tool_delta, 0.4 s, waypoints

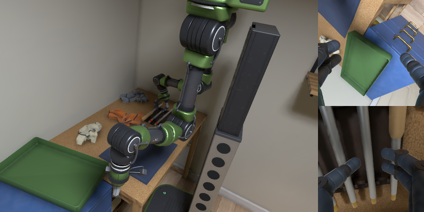R 119 863 1357, -12 99 7, -85 -14 51, 30, tips 0 -24 145, 12 23 146, -12 23 146. L -64 636 514, -7 86 50, -3 50 -86, 89, tips 0 53 146, 12 -53 147, -12 -53 147. Base. Camera 939, 7 52 85, 99 -13 0

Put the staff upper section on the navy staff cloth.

R499494534500500500499t500500500i500500500m500500500 L500500500500500500501t500500500i500500500m500500500 B500500500
